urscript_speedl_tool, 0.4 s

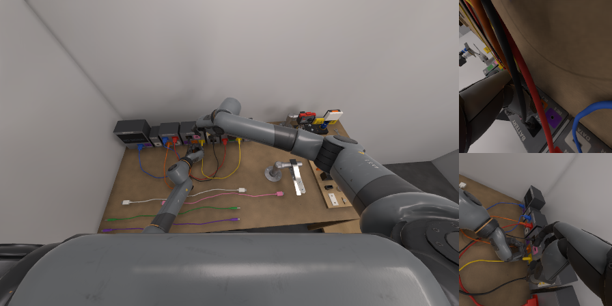R -114 566 447, -7 100 0, -90 -6 44, 19, tips 17 22 108, 26 70 110, 6 44 75, -13 40 67. L -196 694 480, -30 15 94, -90 -36 -23, 0, tips 21 -38 124, 24 -54 120, 6 -48 119, -12 -33 68. Base. Head 0 58. Camera 1548, 0 85 53, 100 0 0

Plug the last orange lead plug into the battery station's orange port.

speedl(in_tool([0.000, 0.000, 0.000, 0.00, 0.00, 0.00]), a=5) # right
rq_move(205) # right
set_thumb([0.000, 0.000, 0.000]) # right
set_index([0.000, 0.000, 0.000]) # right
set_middle([0.000, 0.000, 0.000]) # right
set_ring([0.000, 0.000, 0.000]) # right
speedl(in_tool([-0.005, -0.002, 0.019, 0.00, 0.00, 0.00]), a=5) # left
rq_move(255) # left
set_thumb([-0.008, 0.004, 0.005]) # left
set_index([0.000, 0.000, 0.000]) # left
set_middle([0.000, -0.019, 0.009]) # left
set_ring([0.000, 0.000, 0.000]) # left
set_base([0.000, 0.000, 0.000])
set_head([0.00, 0.00])
